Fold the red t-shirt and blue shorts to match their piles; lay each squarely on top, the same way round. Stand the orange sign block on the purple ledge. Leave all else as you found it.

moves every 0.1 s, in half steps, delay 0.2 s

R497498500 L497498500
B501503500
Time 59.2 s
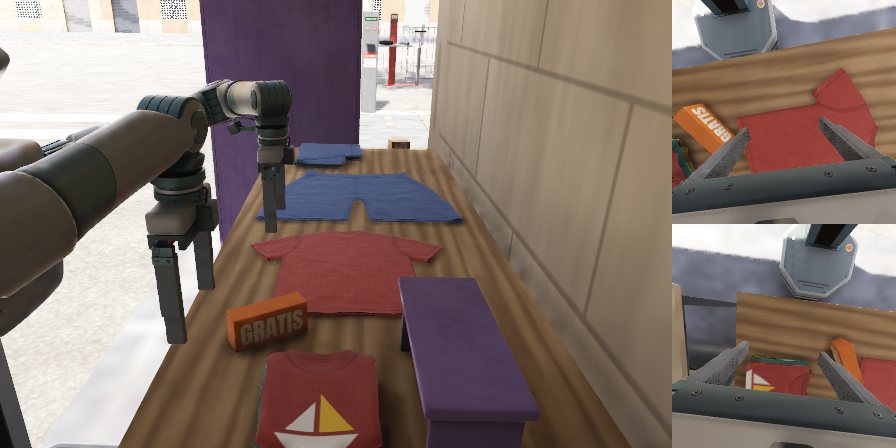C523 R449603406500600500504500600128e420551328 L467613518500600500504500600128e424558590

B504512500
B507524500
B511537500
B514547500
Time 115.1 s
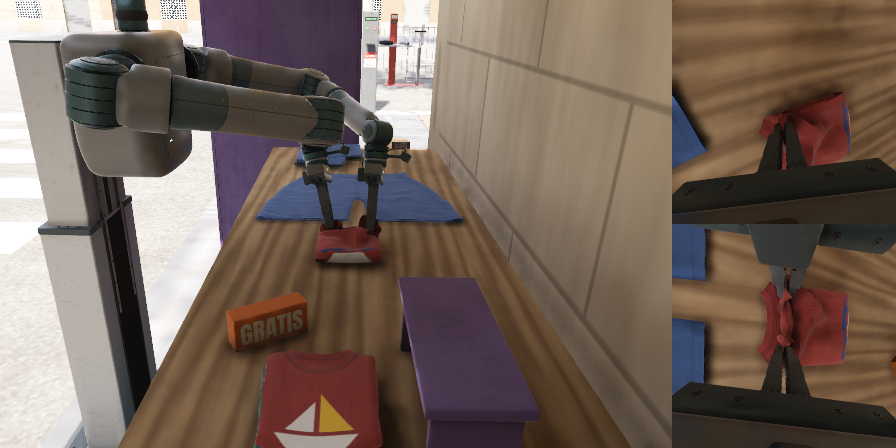C523 R497643579521590463486465407006e491557523 L525644577494593463485462409007e479558667

R499496508 L499496508
R498494504500500500513 L498494504500500500513
L497492500
R497492500500500500512 L499492498500500500513
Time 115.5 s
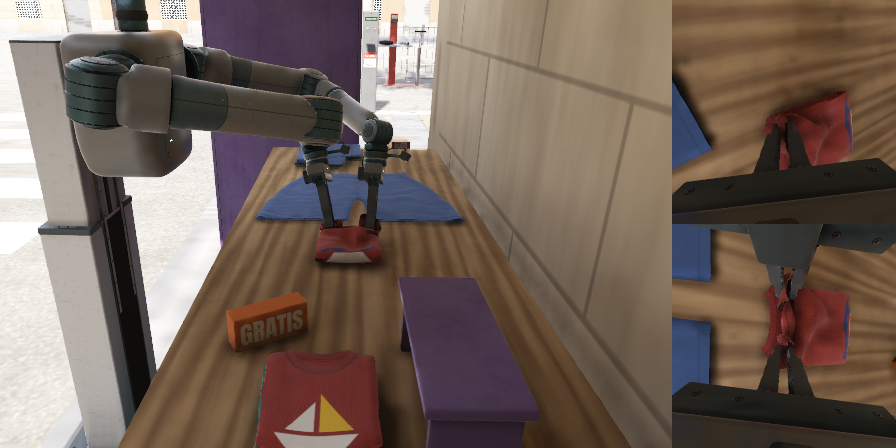C523 R497643581521590463486465407012e490557525 L525644579493593463486462409013e478558669

R497492500 L499492498
R497490500500500500513 L499492498500500500512
L497490500
R499490498 L497490500
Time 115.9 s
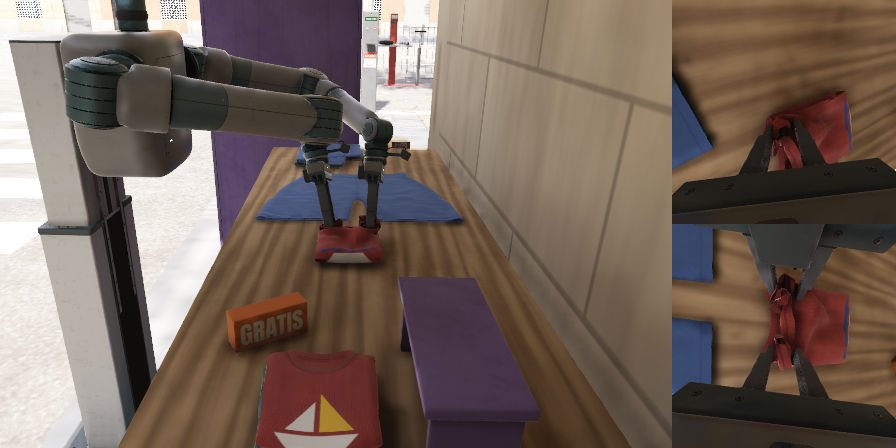C523 R497643581521590462486465407050e490557525 L525643580493592462486462409049e478558669

R497488500503498500500 L498486501504500499500
R495482504507498500500 L498482504507498500500
R493472508512498499500 L500472507514498499500
R493464510517498500500 L500462510518496501500
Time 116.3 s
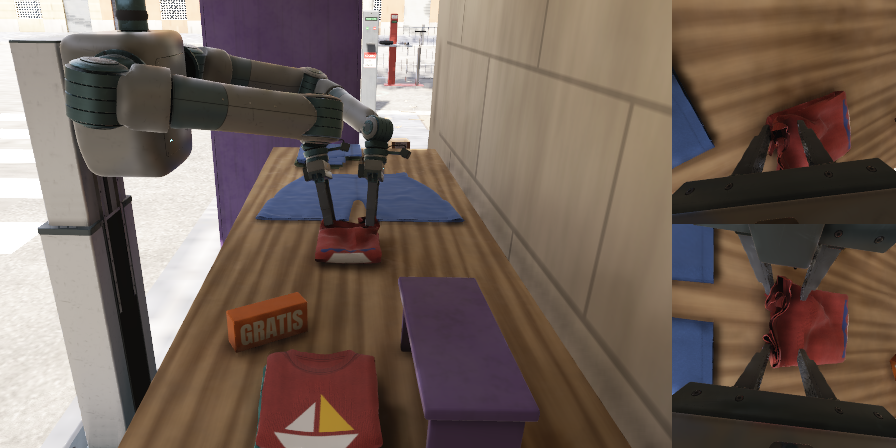C523 R497641581521591463486465407050e490556524 L525641580493593463486463408050e479557669

R492458509522496499500 L500456507523496501500e527458475
R492456503522496499500 L501454504524496502500e530452470
R493454498524496499500 L500454497526496501500e531454467
R494456492523496501500 L498454491526496501500
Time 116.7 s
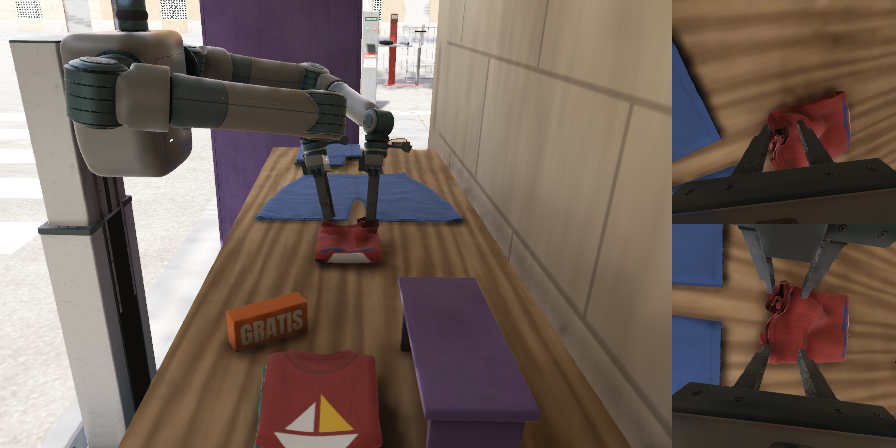C523 R496637583521593470487472405050e492553521 L525637581494595471487470405050e480553668

R497456485524496499500 L497454485526496501500
R497458480523496501500 L496456478526496501500
R500458473523496501500 L495458474524496499500
R501462467522496499500 L496460468524496499500
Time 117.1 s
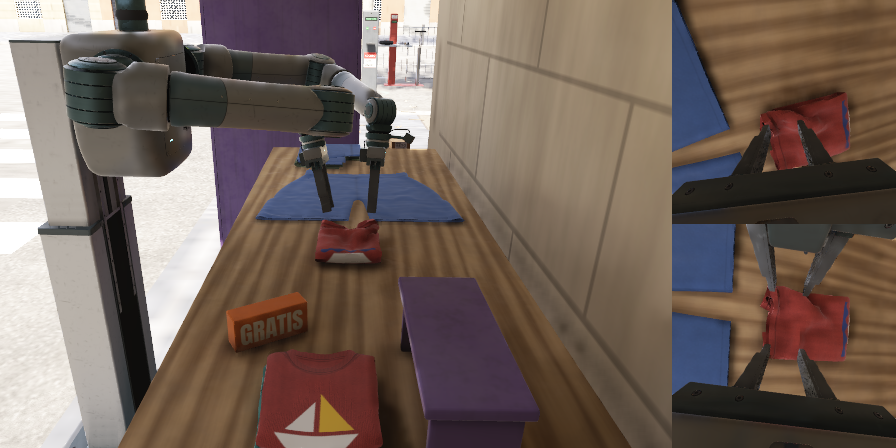C523 R496629582522596485490487401050e497549509 L526629580493599485490484402050e487544660

R499468468519496499500 L495466469520496500500
R500474473514498499500 L495472474516498501500
L495482484510498500500
R500490490
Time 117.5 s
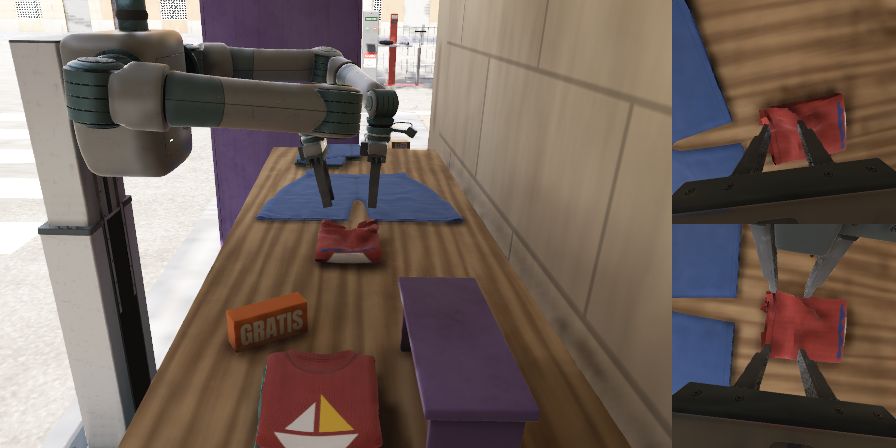C523 R496624577523597496492498400050e499547497 L525624576493600497492497400050e492540651

L498496497
R498498497
hold
hold
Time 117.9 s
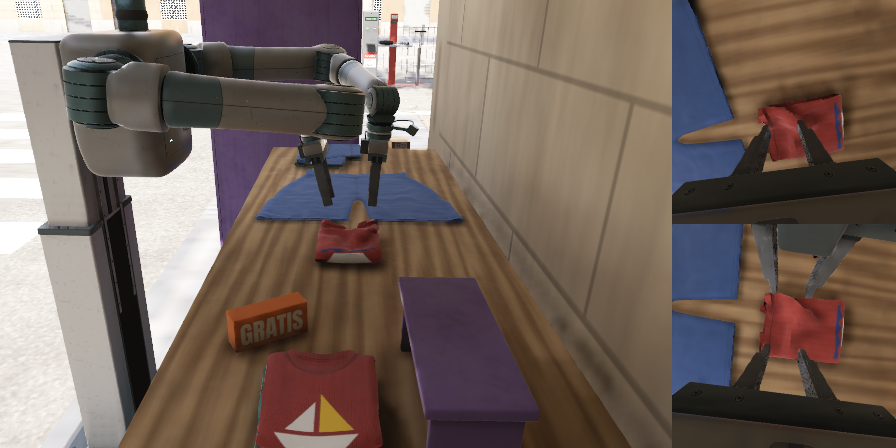C523 R496622576523597499492500400050e499547495 L525622575493600500493500400050e493539650

hold
R498498484501498502500 L497498482
R498498467503498500500 L498498467503500500500
R496500444506498501500 L496500444506500501500
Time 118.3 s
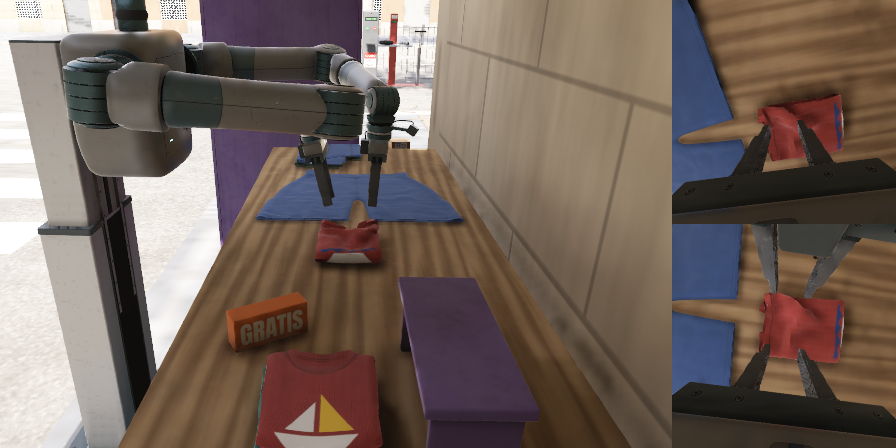C523 R496623576523597499492500400050e499547494 L525622574493600500493500400050e493539649

R494502425507498502500 L496502424507498502500e534498418
R494508410510498503500 L494506410510498503500
R493512406510498503497 L494510405511498504500
R492518409511498504500 L494518410512498503500
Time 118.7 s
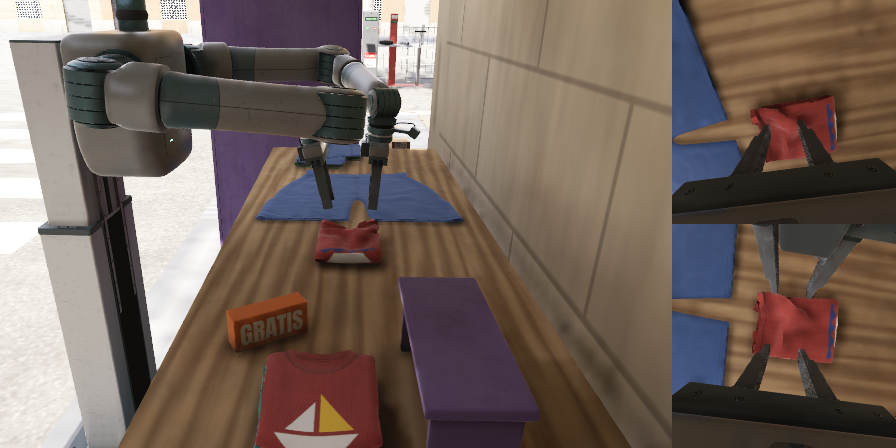C523 R496623569522598501493502400050e500548486 L525623568493600502493501400050e497539642

R493524416511498504500 L494524415512498503500
R493530426511498504500e479526394 L493530426511498502500
R494534435510498503500e477526405 L494534435511498502497
R495540446510498503500e476530416 L495540446510498503500
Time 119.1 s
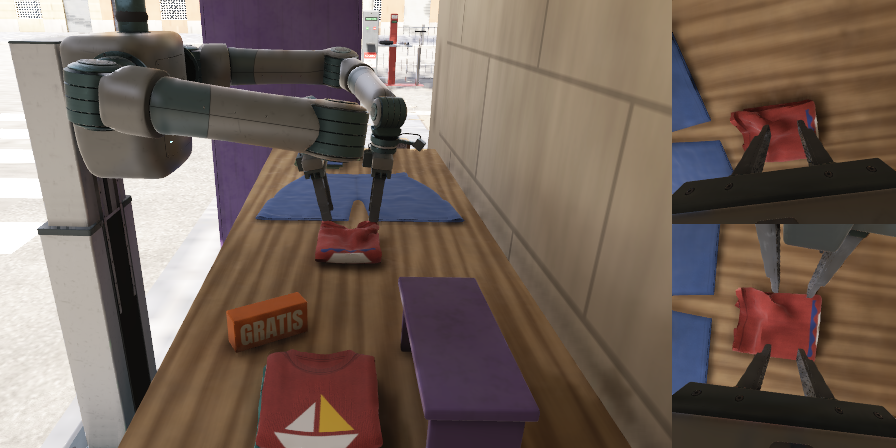C523 R496626553520598508494509401047e498552464 L525626552490599509494509401050e503541622

R494546455510498503500e475532429 L495544456510498503500
R496550464508498504500e475538439 L495550466510498503500
R494554472508498504500e476540451 L497552472508498501500
R496556481 L496556478506498501500
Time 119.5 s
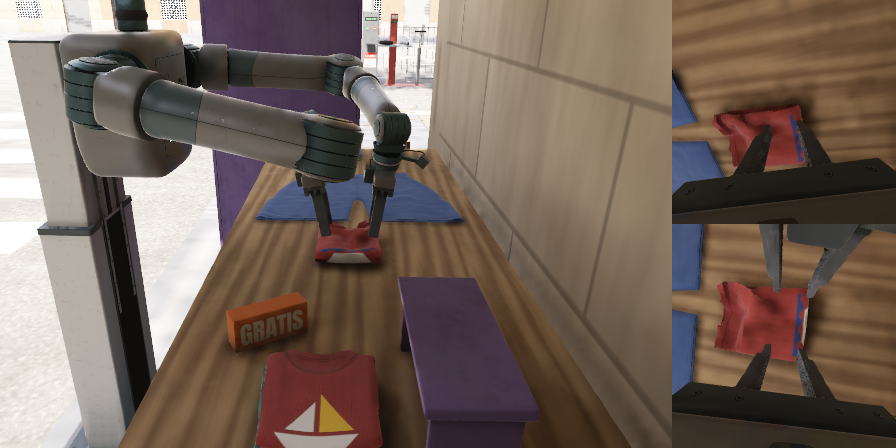C523 R495631546518598513495514401047e495555454 L524631544488598514495513401047e504544612

R497558485 L497558485
R498556491 L497556492
R499552496 L498552497
R500542500 L499542498
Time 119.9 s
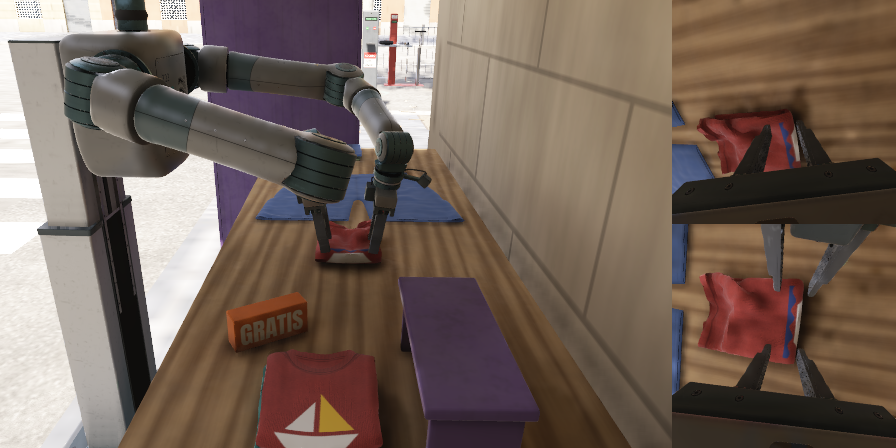C523 R495642541516597516496517402047e492563447 L524641540487597518496517402047e504551604

R498532501 L498532501
L498518501
hold
hold
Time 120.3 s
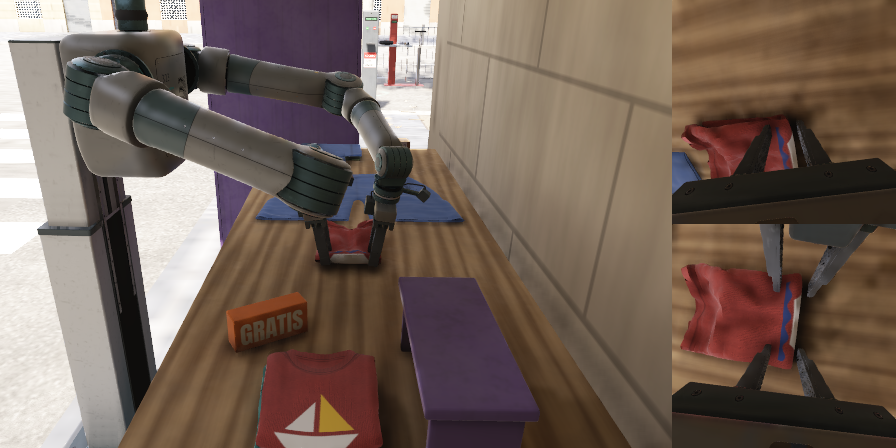C523 R495648541516597516496517402048e490568447 L524648539487598518496517402047e503555603

hold
hold
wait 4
R497500502500500500493 L498500504500500500493
R498500504500500500487 L499500506500500500488
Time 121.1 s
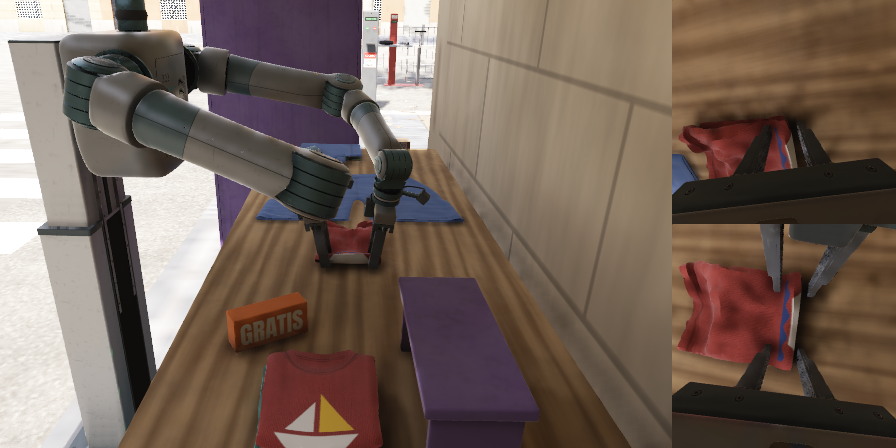C523 R495649541516597516496517402048e490568447 L524649540487598518496517402047e503555603

R498500507 L498500507
R498500507500500500492 L498498507500500500494
R499500508 L498498507
R499500506499500498495 L498498507500500500492
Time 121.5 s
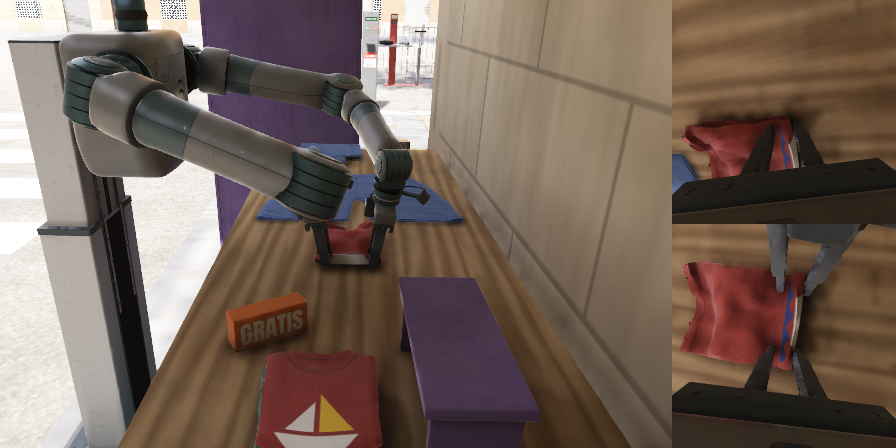C523 R495649542516597517496518402027e490568448 L524649540487597518496518402029e503555603

R499500508 L499500508
R499500508500500500493 L499500508500500500494
L499500508
R499502506500500500494 L500500507499500498494
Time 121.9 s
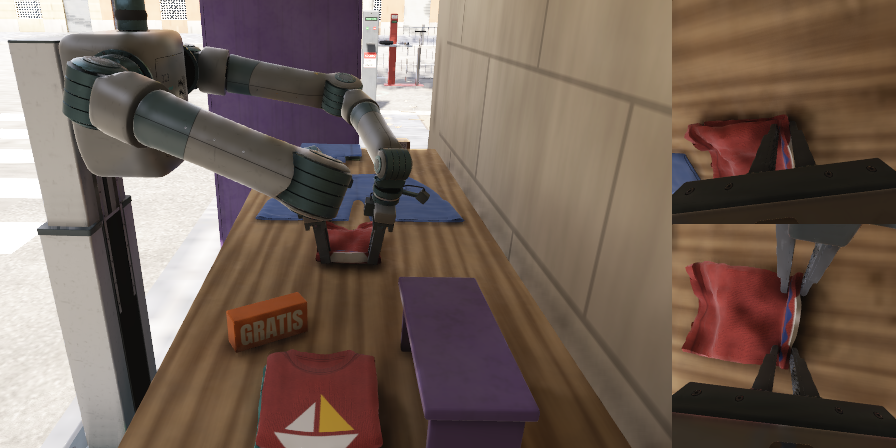C523 R495649542517597516496517402022e491568449 L524648541487597518496518402021e503555604

R498502507 L500500507
R499500508500500500496 L499500508500500500496
R497500510 L499500508500500500500
R499500508 L499500508
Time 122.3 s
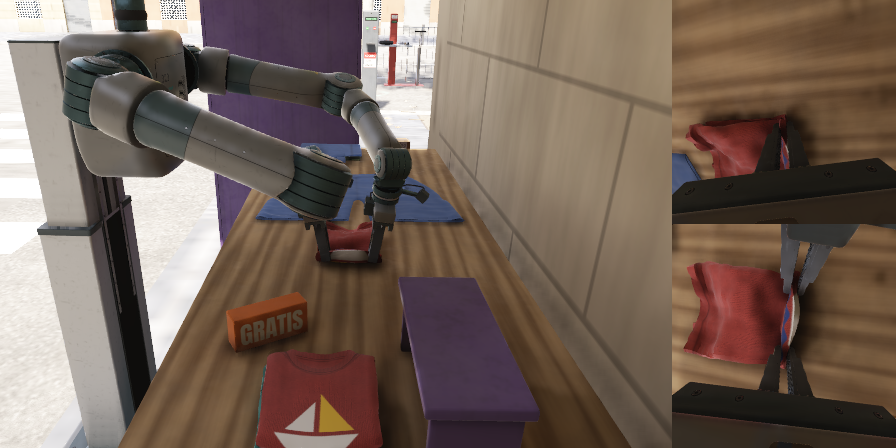C523 R495649543516597517496518402011e491568449 L524648542487598518496517402011e503555605

R499500508e506492511 L499500508
R499500508e506492511 L499498508
Re503496508
L499500506
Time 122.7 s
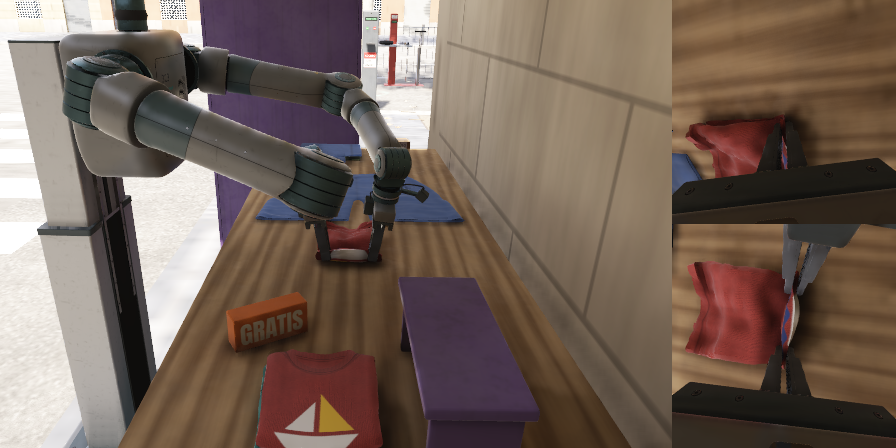C523 R495649544516597517495517402008e492568451 L524648543487598518496517402008e503555606

hold
hold
hold
hold
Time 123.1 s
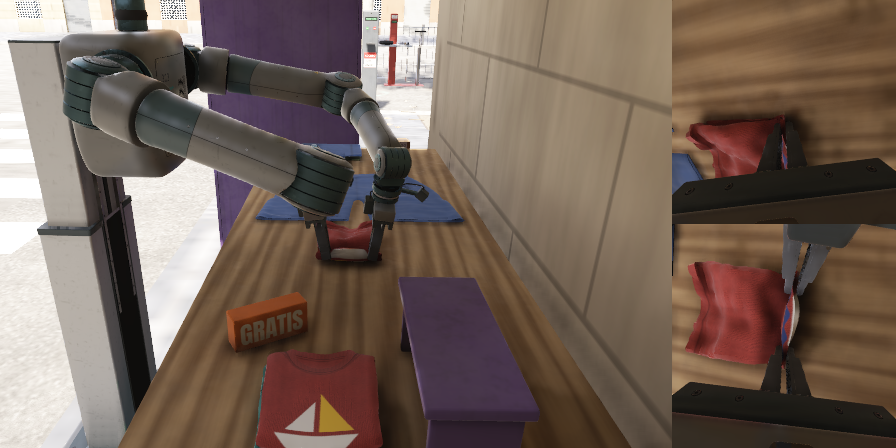C523 R495649545516597517495517402008e492568451 L524648543487598518496517402008e503555606

R497492502 L498492501
R497482502497498500500 L500482503
R498468504 L498468504497500500500e503478510
R498454507 L499454506
R499442508496500501500 L499440508494500499500
R498430514496500501500 L497430512496500501500
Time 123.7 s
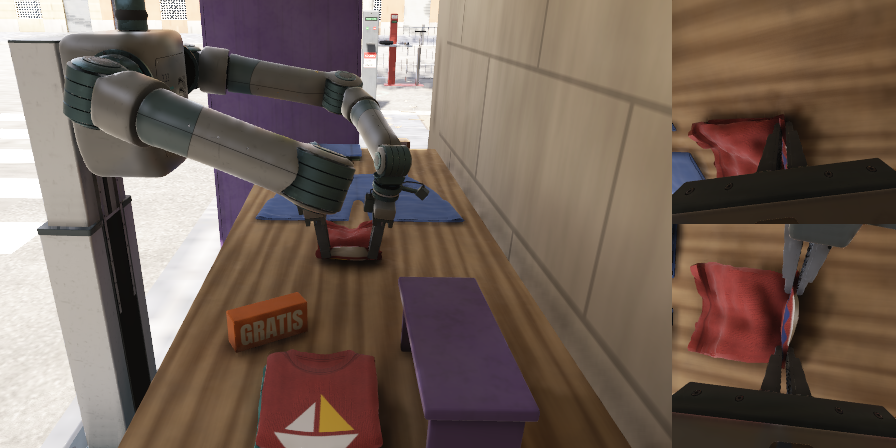C523 R495647545516597516496517401008e492566452 L524647544487598518496517402008e503554607

R500424520493500500500 L500424520494500502500
R499420526e522442536 L501420524494500502500
R500418530493500500500 L500420530493500500500
R499418533493500500500 L499418533e496452548
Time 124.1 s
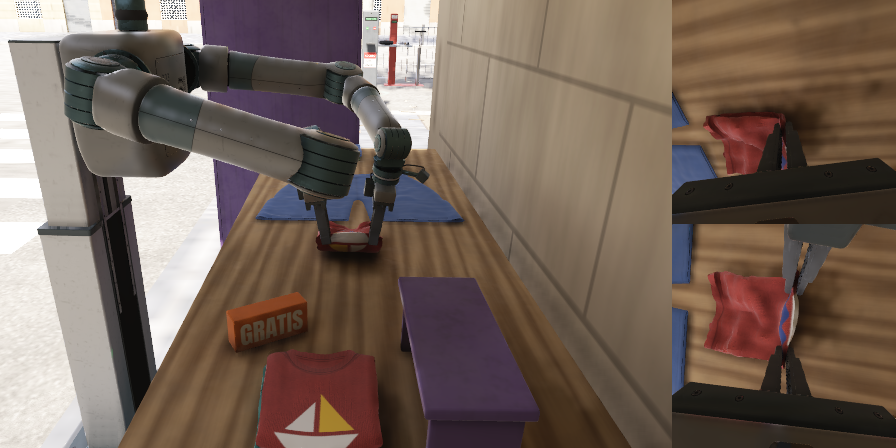C523 R495636547516598513496514401008e495558456 L524635546487598515496514401008e504546614

R499418536 L499418536496500501500e494452549
R498420538494500499500 L499418536496500501500
R498420538494500499500 L498420538494500502500
R500418540493500500500 L500420540494500502500
